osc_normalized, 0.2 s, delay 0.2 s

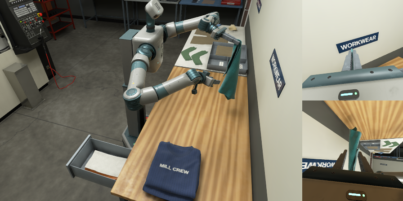R 568 -271 1227, 48 74 -47, -84 54 0, 45. L 665 -61 1404, 91 -35 -24, -36 -93 0, 5. Base. Camera 528 -1406 1941, -25 73 -63, 95 31 -2

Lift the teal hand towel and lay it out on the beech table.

[0.000, 0.000, 0.000, 0.000, 0.000, 0.000, 0.30, 0.000, 0.000, 0.000, 0.000, 0.000, 0.000, 0.95, 0.000, 0.000, 0.000]
